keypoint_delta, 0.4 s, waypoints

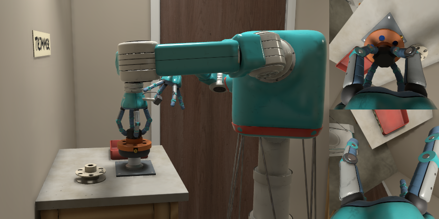R -5 220 1499, -37 90 -23, -50 1 87, 126, tips 0 -73 123, 96 0 108, 0 73 123, -97 0 108. L -95 265 1162, 0 100 -1, 27 -1 -96, 40, tips 0 27 123, 26 0 123, 0 -27 123, -28 0 122. Base. Camera 388, 0 16 99, 100 0 0

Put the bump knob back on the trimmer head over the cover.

R499501501502498498501501497t500501500i499500500m500500500r501500500 L500502498506500498493500503t500502500i501500500m500499500r499500500 B500500500
